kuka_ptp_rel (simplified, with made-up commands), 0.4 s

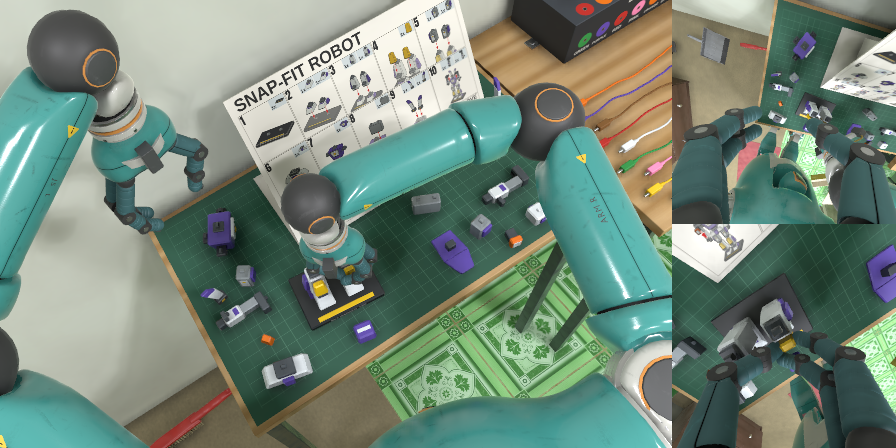R joints 127 38 -77 104 -79 93 26, 420 18 85, 0 -9 -100, -38 -92 8, 0, tips 0 -9 143, 12 17 146, -12 -1 141. L joints 148 67 -78 83 -61 116 -12, 487 193 331, -2 2 -100, 39 -92 -3, 49, tips 0 34 145, 12 -32 147, -12 -32 147. Torso joints 352. Base. Camera 64 62 898, 48 -6 -88, -34 -93 -12

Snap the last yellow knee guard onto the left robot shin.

R: PTP_REL {A1 1.36, A2 0.05, A3 -0.22, A4 -0.30, A5 1.17, A6 -0.01, A7 -0.08}
R: GRIP(5.7)
R: SET_thumb({thumb_x 0.0, thumb_y -17.5, thumb_z 7.0})
R: SET_index({index_x 0.0, index_y 20.4, index_z 5.6})
R: SET_middle({middle_x 0.0, middle_y 7.8, middle_z 2.1})
L: PTP_REL {A1 0.19, A2 0.07, A3 0.08, A4 0.08, A5 0.08, A6 0.12, A7 0.12}
L: GRIP(48.9)
